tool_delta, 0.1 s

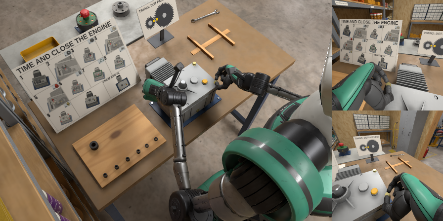R 198 916 657, -56 82 5, 10 0 100, 1, tips 18 35 106, 18 59 108, 7 44 68, -10 40 61, -21 40 55. L -25 917 640, 20 82 54, 94 0 -35, 1, tips 18 -34 106, 18 -58 108, 7 -43 66, -9 -40 58, -21 -39 53. Base. Camera 1926, 0 87 50, 100 0 0

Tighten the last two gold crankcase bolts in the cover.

R500499501479500531499t501511493i503487492m500500497r500501497l500501498 L500502503478499531499t501485492i503515491m500500498r499499499l500499498
